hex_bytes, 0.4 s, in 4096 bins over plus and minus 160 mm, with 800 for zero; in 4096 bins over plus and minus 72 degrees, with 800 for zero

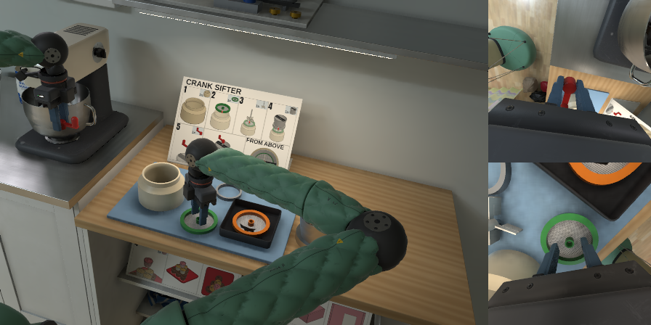R -54 832 969, 0 100 0, 49 0 -87, 42. L -447 617 1061, 0 100 0, 28 0 96, 23. Camera 872, 5 55 83, 100 -9 0

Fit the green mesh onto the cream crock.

8077FA8878008008009E68027FF800800800800FFF
